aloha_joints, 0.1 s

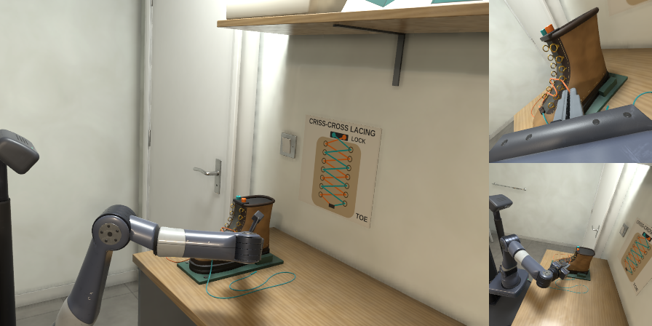R joints 35 27 64 73 96 -83, 549 -85 120, 46 84 -28, 85 -51 -15, 3. Torso joints 172. Base. Camera -205 -1167 642, 56 80 -21, 83 -56 6
[0.615, 0.466, 1.111, 1.280, 1.681, -1.454, 0.03, 0.172, 0.000, 0.000, 0.000]

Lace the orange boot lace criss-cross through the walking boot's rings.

[0.636, 0.378, 1.107, 1.143, 1.608, -1.166, 0.00, 0.172, 0.000, 0.000, 0.000]
